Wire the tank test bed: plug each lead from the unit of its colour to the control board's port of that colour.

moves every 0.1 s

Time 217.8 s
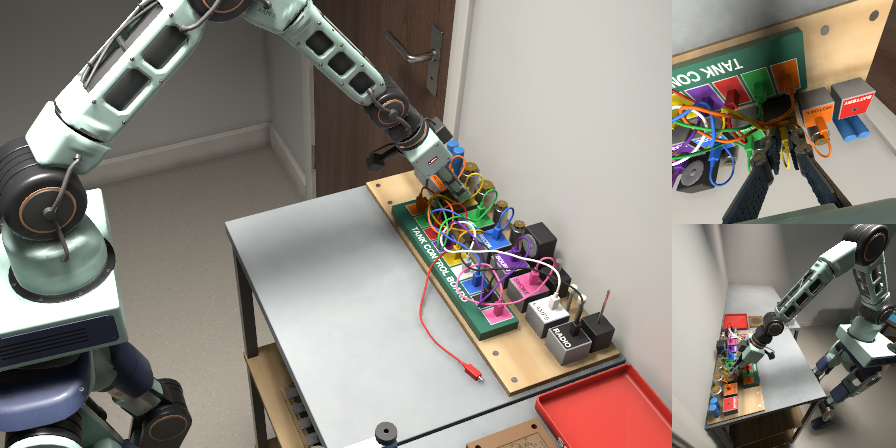C541 R556728531553582522462500593016e461609492

hold
R500500499500500500497
R497495498
R492488497
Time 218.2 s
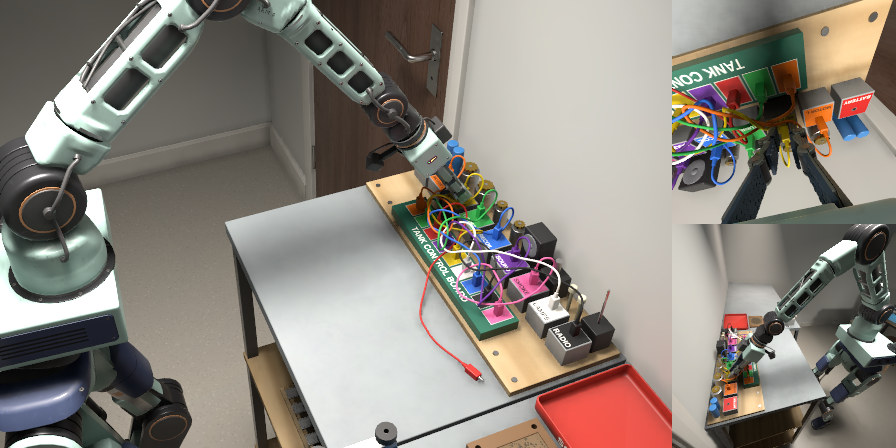C541 R555727531553582522462500593016e461608491

R487480495497498501500
R484474493494495502500
R484472490490492503500
R485474488487489503500
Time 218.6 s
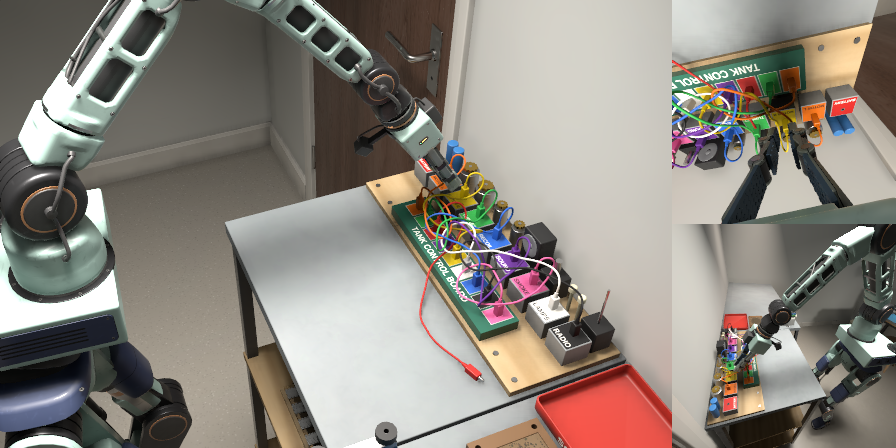C541 R549717528550585518456507589016e453600490

R487479484486488504500
R489483479485488504500
R493487474485488504500
R494490473486488504500
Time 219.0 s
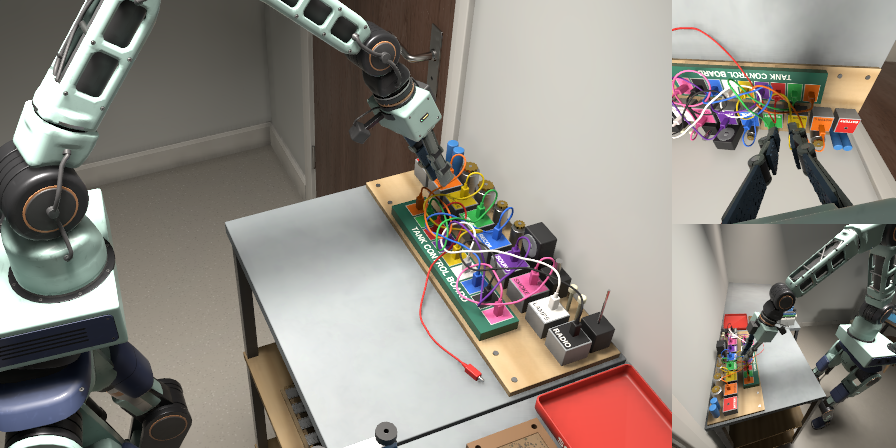C541 R544709519543590508440522577016e447595487

R496493471486488504500
R496495471485488504500
R497497471485488504500
R498498471485489504500
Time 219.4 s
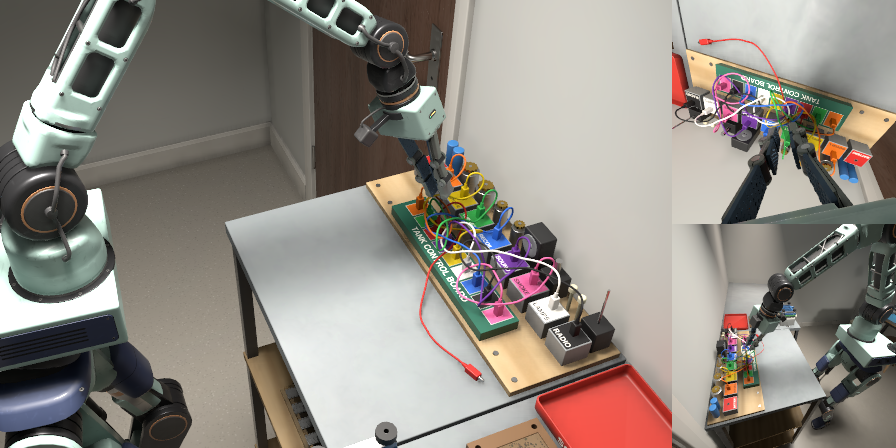C541 R542706506537593495425533558016e447594485

R499499471486489504500
R499499472486488504500
R499500471486488503500
R499501472486489503500
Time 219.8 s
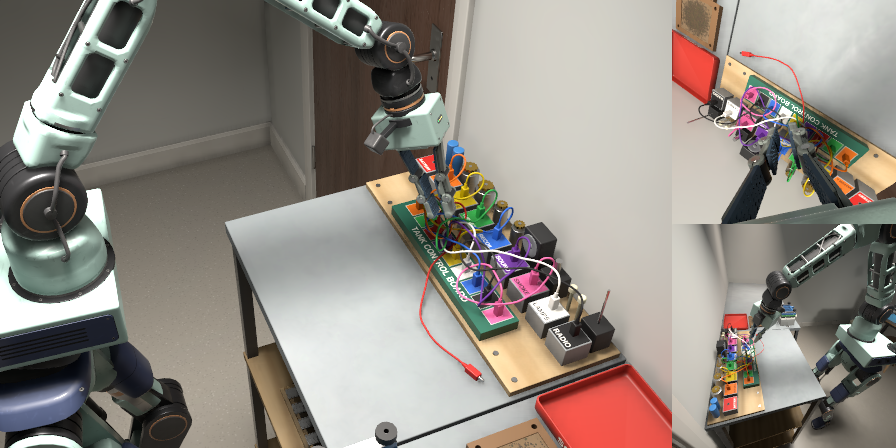C541 R542706493535592482415539535016e447594484

R500501472485489504500
R500502473486488504500
R500503473486488503500
R499504471485489503500
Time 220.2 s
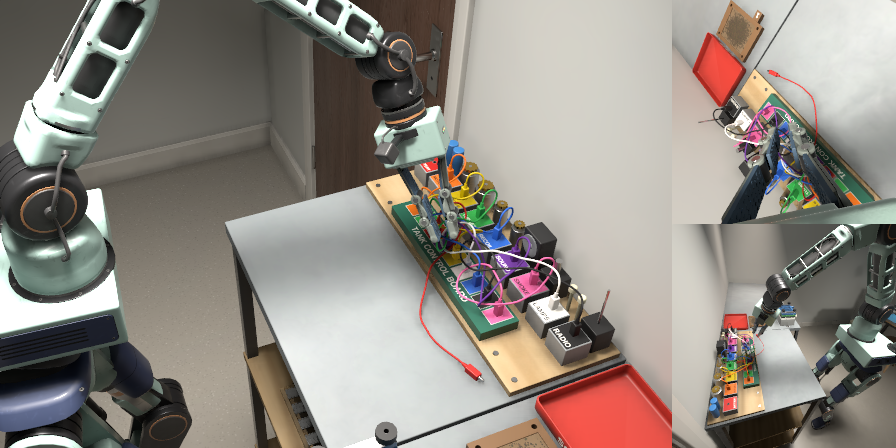C541 R542706481534588468409539511016e448595485

R499505473485488504500
R500506473486488504500
R500507473486489503500
R500508474486489503500
